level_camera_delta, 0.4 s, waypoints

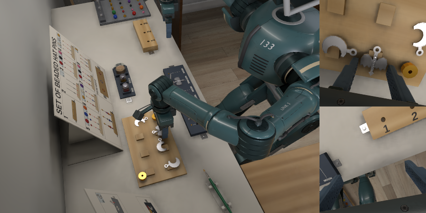R 10 711 1011, 0 100 0, -11 0 99, 110. L -16 815 557, -1 100 0, -28 0 96, 51. Base. Camera 843, -2 78 63, 100 3 0

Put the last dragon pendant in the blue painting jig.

R500500500 L500500500500500500489 B500500500
